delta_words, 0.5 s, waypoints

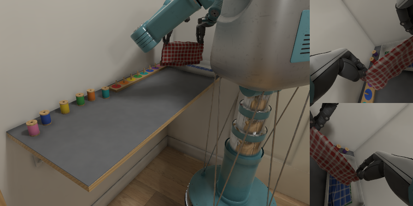R 262 282 1277, 4 99 13, -27 -11 96, 0, tips 14 47 123, 21 54 125, 4 43 123. L 75 282 1247, 3 99 14, 20 13 -97, 0, tips 12 -41 122, 21 -45 124, 3 -48 125. Base. Camera 461, 1 47 88, 100 -3 0

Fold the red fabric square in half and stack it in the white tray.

R right 5 down 1 away 2 tipaway 1 cw 1t506531481i498477488m502493495 L right 5 away 8 cw 2t508469484i496521487m502511493 B500500500
